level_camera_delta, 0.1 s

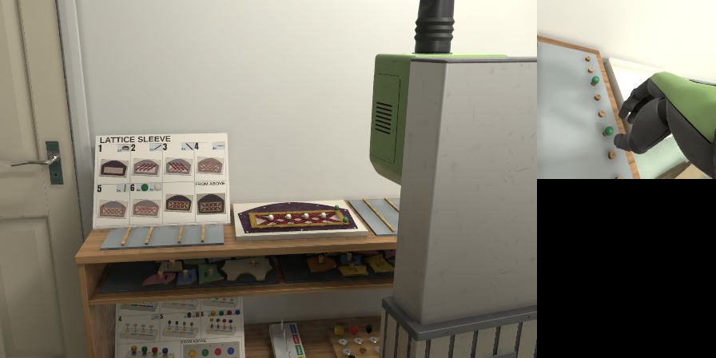R 548 480 1428, 3 100 3, 56 -4 83, 24, tips 15 27 124, 24 66 125, 6 66 125, -10 40 66. Base. Camera 548, 0 27 96, 100 0 0

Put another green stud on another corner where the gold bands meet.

R499504503500498500501t500500500i500500500m500500500r500500500 B500500500
